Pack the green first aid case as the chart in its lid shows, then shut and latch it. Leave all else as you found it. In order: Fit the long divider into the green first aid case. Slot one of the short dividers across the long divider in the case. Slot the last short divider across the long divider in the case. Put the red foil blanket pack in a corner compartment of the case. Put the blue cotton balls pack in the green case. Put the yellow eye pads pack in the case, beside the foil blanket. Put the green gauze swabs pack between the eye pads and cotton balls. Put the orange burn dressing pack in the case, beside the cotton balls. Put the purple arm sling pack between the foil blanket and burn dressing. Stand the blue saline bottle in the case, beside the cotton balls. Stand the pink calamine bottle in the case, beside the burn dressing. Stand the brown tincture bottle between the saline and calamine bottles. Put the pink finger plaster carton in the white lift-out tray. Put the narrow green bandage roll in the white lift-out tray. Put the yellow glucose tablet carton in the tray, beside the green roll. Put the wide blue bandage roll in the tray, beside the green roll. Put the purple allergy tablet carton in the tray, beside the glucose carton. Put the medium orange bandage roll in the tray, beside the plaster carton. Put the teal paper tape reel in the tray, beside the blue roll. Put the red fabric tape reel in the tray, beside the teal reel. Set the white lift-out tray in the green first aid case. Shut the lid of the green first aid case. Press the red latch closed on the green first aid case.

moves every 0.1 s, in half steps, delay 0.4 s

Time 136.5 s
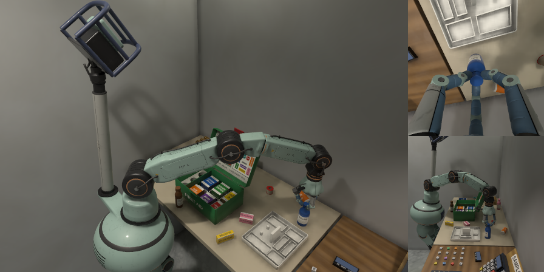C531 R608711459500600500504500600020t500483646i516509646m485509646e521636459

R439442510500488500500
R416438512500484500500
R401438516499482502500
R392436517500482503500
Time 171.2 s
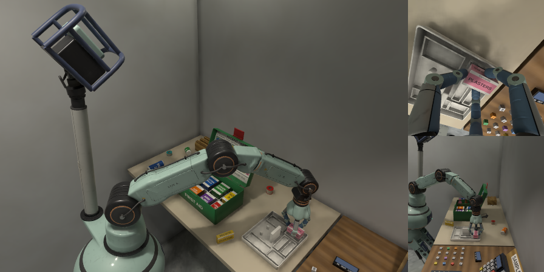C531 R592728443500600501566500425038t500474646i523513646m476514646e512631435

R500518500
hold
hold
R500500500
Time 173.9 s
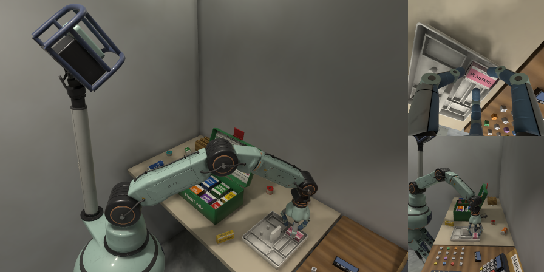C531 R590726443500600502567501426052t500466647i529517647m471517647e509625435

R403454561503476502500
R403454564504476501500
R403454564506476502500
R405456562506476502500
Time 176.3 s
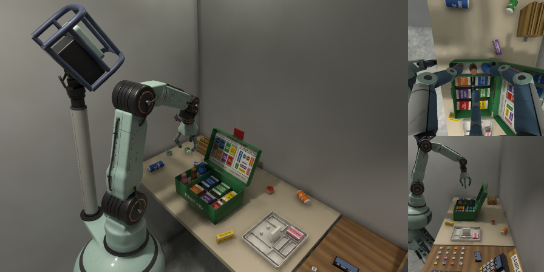C531 R475678532494598520596500528059t500463647i532519647m468519647e446582450

R494564607508478496500
R493564609508478496500
R495564606509478495500
R494566607509476495500
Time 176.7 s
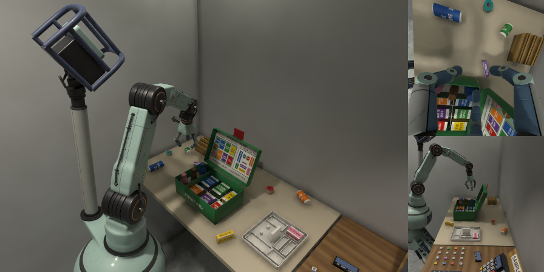C531 R473690552493597522590497543059t500463647i532519647m468519647e451590465

R494564605508478493500
R494562600507478495500
R495558590508480496500
R497550564507488498500
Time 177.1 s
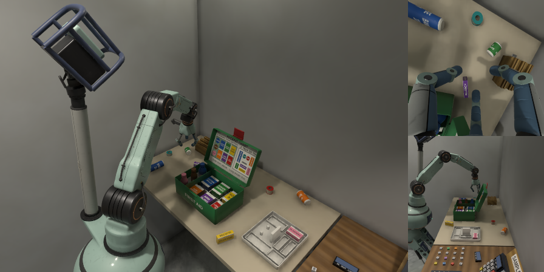C531 R471703576492596526581492558059t500463647i532519647m468519647e454605484

R498540534504494498500
R500524516
hold
R502502501
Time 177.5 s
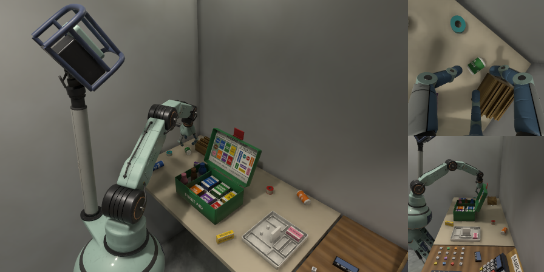C531 R469718599490595528569486571059t500463647i532519647m468519647e454631502

hold
hold
hold
R502516501
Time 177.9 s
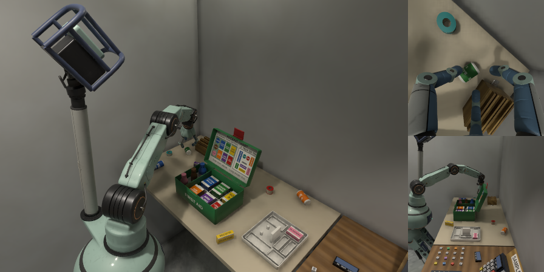C531 R469722602491595529568485572059t500463647i532519647m468519647e454634504

R500532503
R499540504
R499542504t500501500i499499500m501500500
R500536503t500504499i495497499m505497499
R500530503t500501500i499500500m501500500
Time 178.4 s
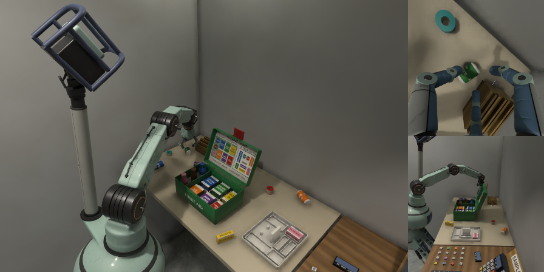C531 R469724602491595529568485572059t500463647i532519647m468519647e454635504

R500518503t500504499i496497499m505497499
Rt500500501i501500500m499500500
hold
Rt500504501i496498501m504498501
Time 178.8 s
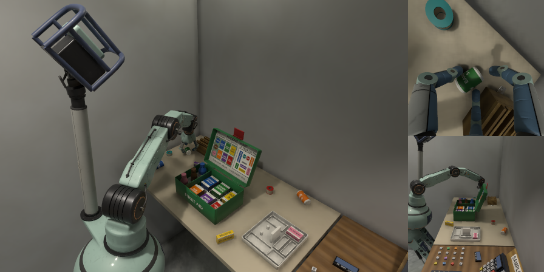C531 R469733603491595529568485572054t500465646i530517646m470517646e454640506

Rt500512500i491495501m509495501
Ri490495500m510495500
Rt500505499i496498499m504497499
Rt500505497i494497497m507495496
Rt500507496i493496496m509493495
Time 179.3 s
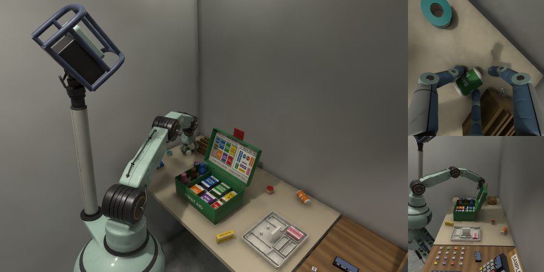C531 R469734603491595529568485572049t500468647i528516647m472516647e455642506

Rt500507497m508493496
Rt500508498m508492497
Rt500507498i497498499m506493497
Rt500506499i498499500m504494498
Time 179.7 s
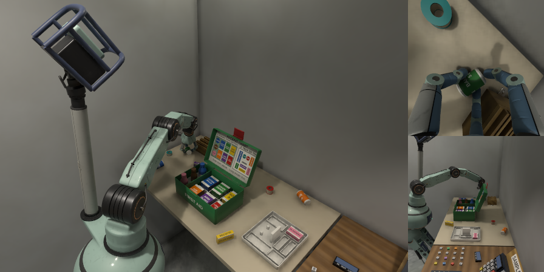C531 R469734603491595529568485572034t500474646i520512645m478515646e455642506

Rm504493498
R500496500
R501476493
R501456483500502500500
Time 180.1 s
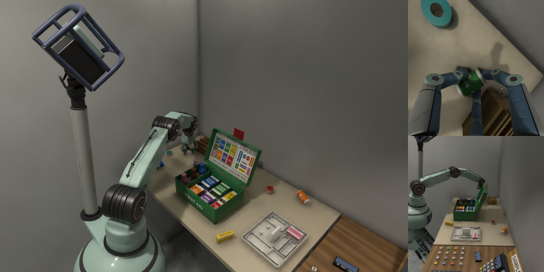C531 R469734603491595529568485572033t500475646i519511644m478514646e455642506

R504446457498512503500
R508450429493526505500
R510450403489534507500
R510452388487538507500t500507497i497498499m506492497
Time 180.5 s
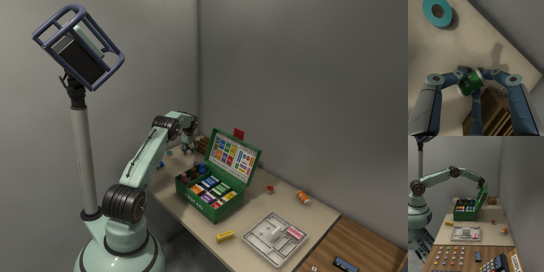C531 R469732602491595529568485572033t500474647i519511645m477514646e454640506

R509452382488542506500t500508497i496497499m507491497
R508452381488542506500i496497498m508491496
R509452382488542506500
R510452381486542504500
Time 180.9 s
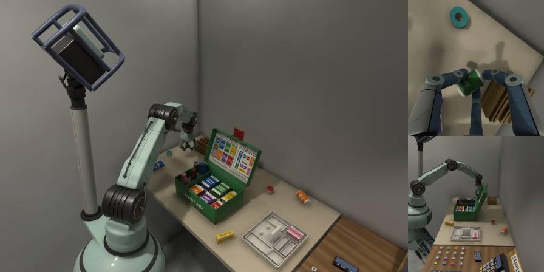C531 R471720585493596527582491557033t500474647i519511645m477514646e455615492

R509452382486542504500
R510452381488544506500
R512454382489544504500
R518458381488544503500
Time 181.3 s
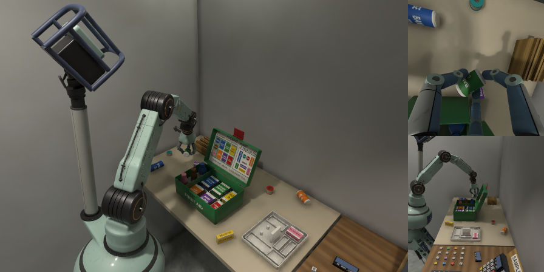C531 R473709559496598521596497529032t500475647i518511645m477513646e453597475

R531470384489544501500
R542480386489546501500
R557492390489548501500
R568506395488546498500
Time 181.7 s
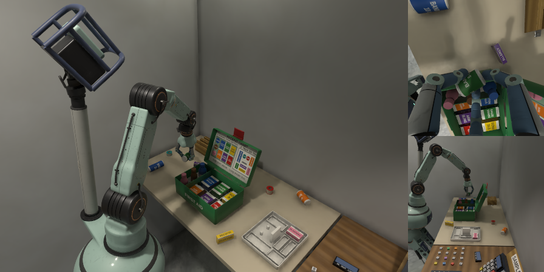C531 R476699532499599515600502496032t500475647i518511645m477513646e449585455

R577518403490544497500
R582524407491544498500
R586526408492544497500
R585526409491542495500
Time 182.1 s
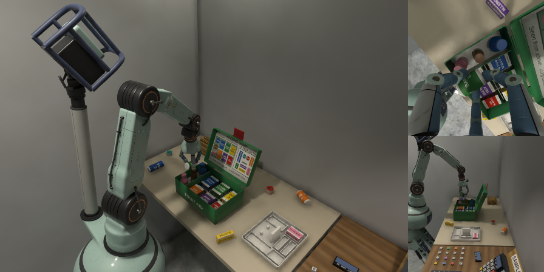C531 R484695510501600509594502466032t500475647i518511645m477513646e447581445

R586526408492542494500t500509497i498497499
R588528409492544494500
R588528409492544494500
R588528409493544492500
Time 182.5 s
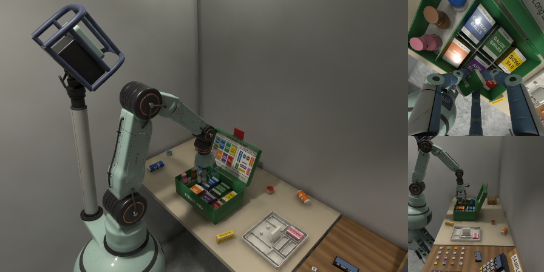C531 R503701486505600502575498434032t500475647i518511645m477513646e452581442

R588526409495544491500
R587526406495542491500
R586526408495542491500
R589528407495544491500i498498499m507490497
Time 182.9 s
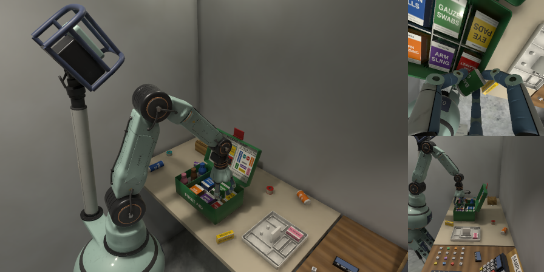C531 R519706468507600496553493416032t500475647i518510645m477513646e459583441

R588528409496542489500
R586528408494542488500
R587528406494542488500
R585528409497542488500
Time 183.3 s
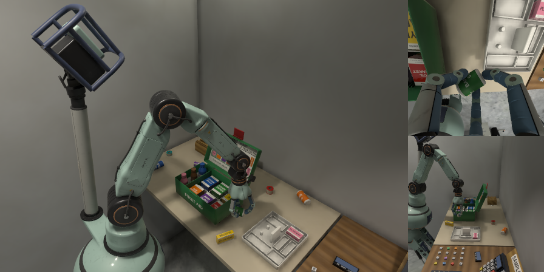C531 R538711448510599490522488403032t500475647i518510645m477513646e471588439

R576534420497538488500
R561542436496530489500
R538548461498518493500
R518546484
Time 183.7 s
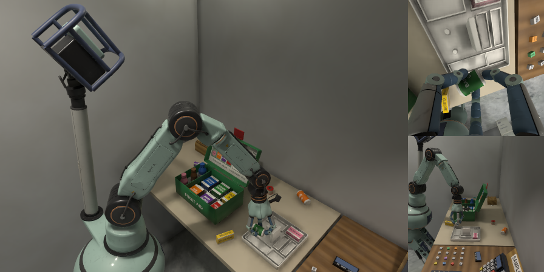C531 R556717428513598484490485402033t500475647i518510645m477513647e485596434

R507528495t500507497i500499500m506493497
Ri501499500m505494497
Rt500506498m506494497
Rt500507498
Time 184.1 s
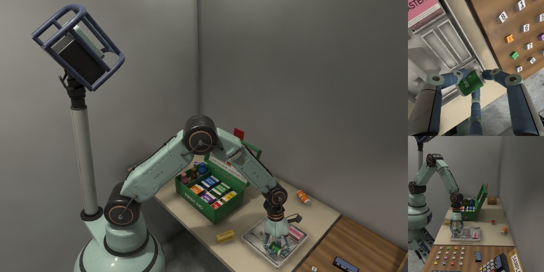C531 R569727413515597480467485407033t500475647i518510645m477513647e498607429

hold
hold
hold
R500504500500496500500t500507497i498500500m506492497
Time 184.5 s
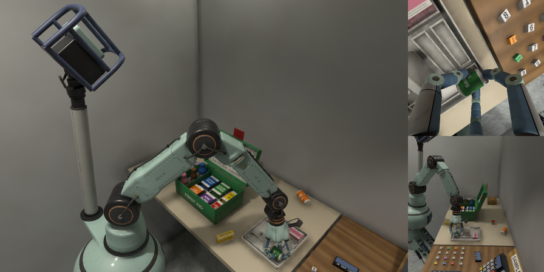C531 R570729413515597479467485407033t500475646i519510645m477513647e498607429

R499508502503494500500
R499514502t500508497
R500514500i498499499m507491496
R500510500
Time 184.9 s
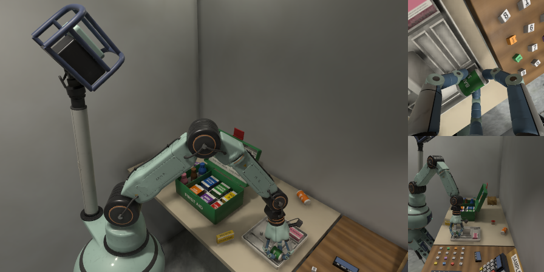C531 R570729413516597479468485406033t500475647i520510645m477514647e498607429

Rt500507498
R500500500i498499499m506492497
hold
hold
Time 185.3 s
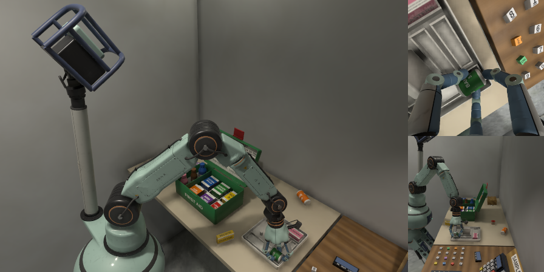C531 R570732413516597481470486406033t500475646i519511645m477514646e499609429

Rt500504499i499500500m503496499
Rt500499500i500500501m501500500
Rt500498500i502501500m498501500
Rt500496500i504502500m496502500
hold
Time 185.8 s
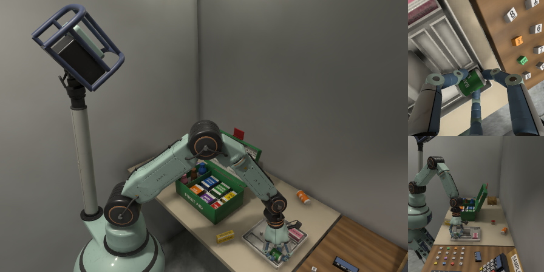C531 R570732413516597481470486406033t500475647i519511645m477513646e499609429

Ri503502500
Rt500498500m497502500
Rt500497500m496502501
hold
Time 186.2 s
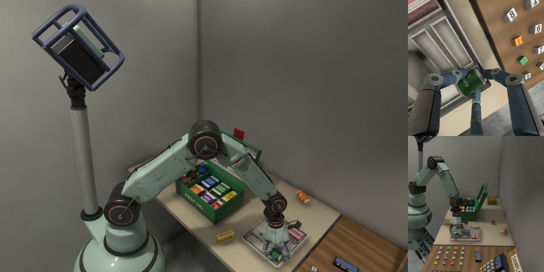C531 R570732413516597481470486406037t500472647i521512645m476515646e499609429

Rt500497500m496502501
Rm496502501
Rm495502501
hold
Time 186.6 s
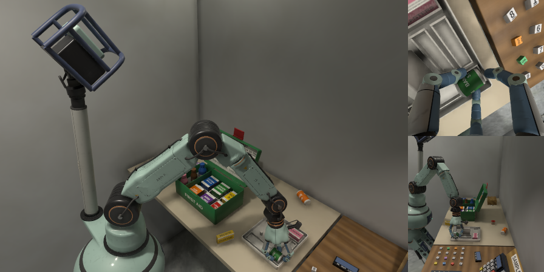C531 R570732413516597481470486406040t500471646i523513645m475515646e499609429

R499488502t500498501
R495466503
R474454513502492504500t500500501i501501500m501500500
R440456527503478510500t500501500i502501501m503499500
R413464538504466514500i503502501
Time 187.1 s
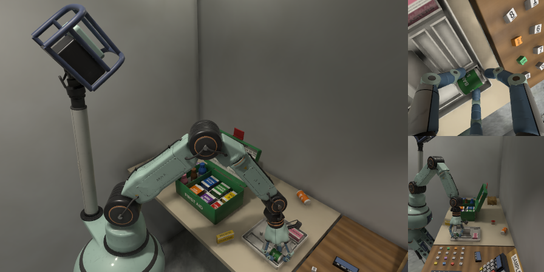C531 R569732413516597481470486406043t500469646i523513645m473516646e499608429

R397474543506458518500m502499500
R390480545508454519500
R389480547511454519500
R391482547510458516500
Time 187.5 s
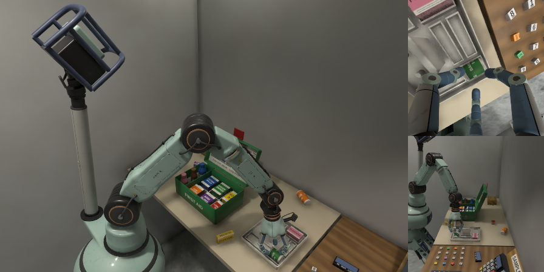C531 R561723418514598484481487403045t500469647i524514646m472516647e489598430

R397482543512460514500
R416492535511466512500
R444508522507478508500
R471514510503488505500
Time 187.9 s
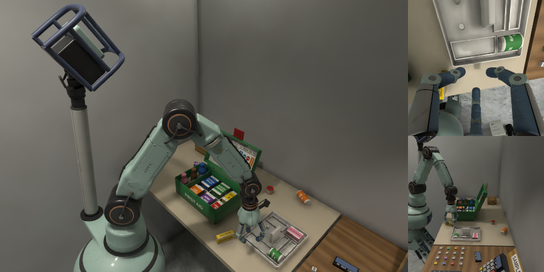C531 R537718428506600493516492402045t500469647i526515646m474516647e474588432

R491510505
hold
hold
hold
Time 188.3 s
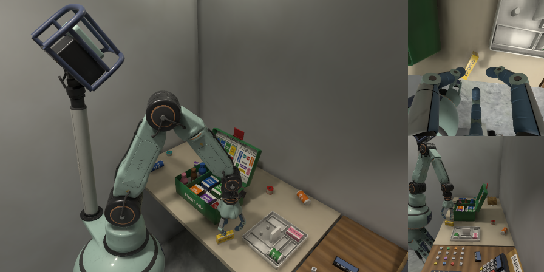C531 R521717434501600499536499407045t500469647i526515646m474516647e468585433

hold
R498516499
R497532498
R498540499
R498540499t500501500
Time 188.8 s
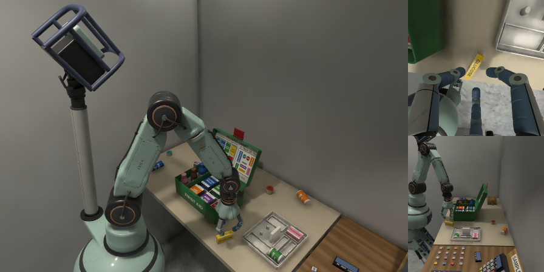C531 R520718435500600500538500407045t500469647i526515646m474516647e469586433

R498538499t500504499i496498499m505497499
R500532500t500503500i498499501m502498500
R500518500t500504499i496498499m504497499
Rt500499500i501500500m499500500
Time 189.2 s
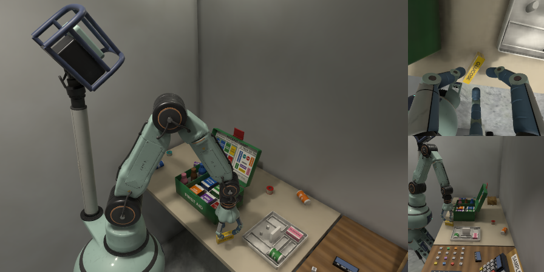C531 R520724435500600500538500407045t500469647i526515646m474516647e473588434

Rt500499500i501500500
Rt500504501i497498501m503498501
Rt500504500i497498500
Rt500505500i496498500m504498500
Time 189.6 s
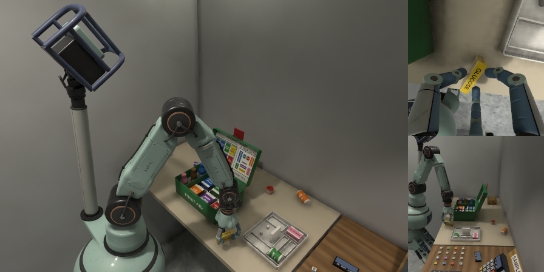C531 R520731435499600500538500407038t500473646i523514646m477513646e478591434

Rt500505500i496498500m505497500
Rt500505500i496498500m505497500
Rt500505500i496498500m505497500
Rt500500499i496497500m501500500
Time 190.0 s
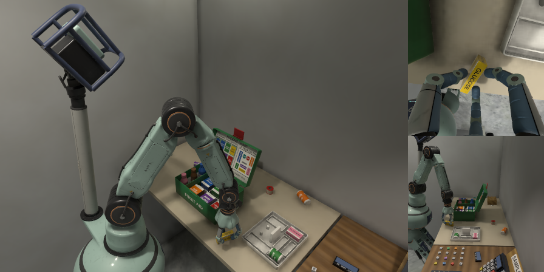C531 R520731435500600500538500407033t500475647i521512646m479512647e478591434

Rt500500499i496497500m500500499
Ri495497499
Ri498498500
Rt500504499i497497498m505497498
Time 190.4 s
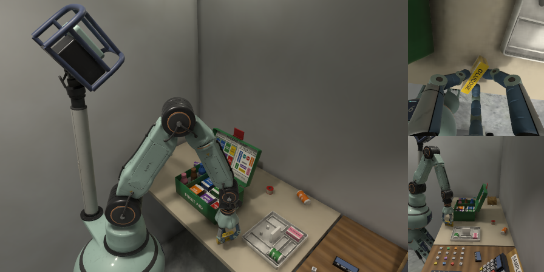C531 R520731434500600500538500407026t500479647i518511647m483510647e478591434

Rt500507498i495496497m508495497
hold
Ri495496497m504496498
Ri497495498m502496499
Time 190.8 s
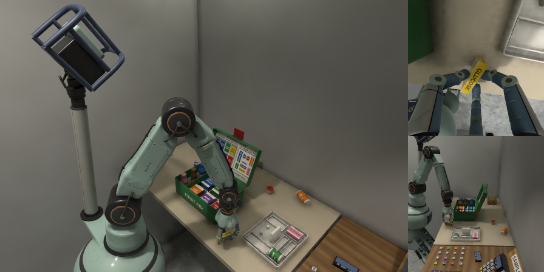C531 R520731434500600500538500407024t500478647i515509647m483510646e478591434

Rm501496499
hold
R500496500
R503478500i499495499m501495499
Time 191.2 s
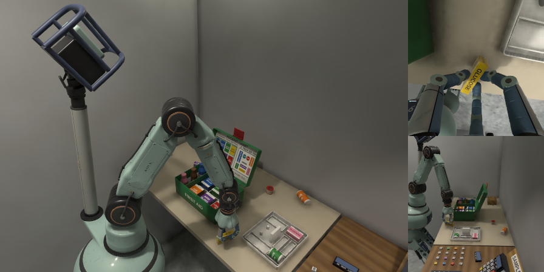C531 R520731435500600500538500407019t500479647i512509646m488509645e478591434

R508456499501498498500
R529446495501494498500
R553444491502490501500
R578442488502488501500
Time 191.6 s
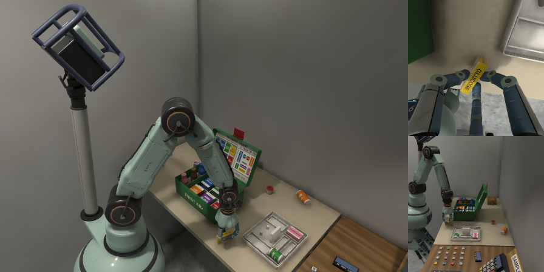C531 R520729434500600500538500407019t500479647i512508645m487509645e477590434

R595442483502486501500t500507497i500495499m500496499
R603448482502484501500
R611460483501482498500
R616484482501482498500
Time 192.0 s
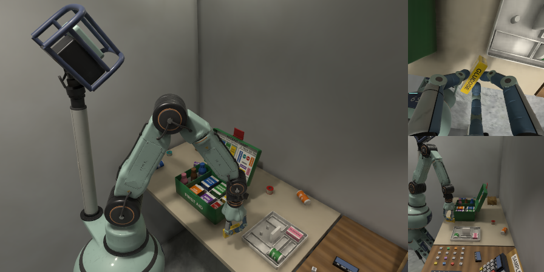C531 R531716433500600501544501410019t500478647i512508646m487508646e473588432

R617506481503482500500
R616526482503482500500
R608538483501484498500
R591548485502486497500
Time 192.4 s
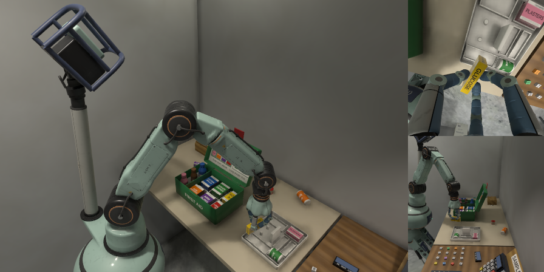C531 R555707429499600502555502417019t500478647i513508646m487508645e484595429

R569552491502490497500
R542550495500494497500
R520544498
R506526499
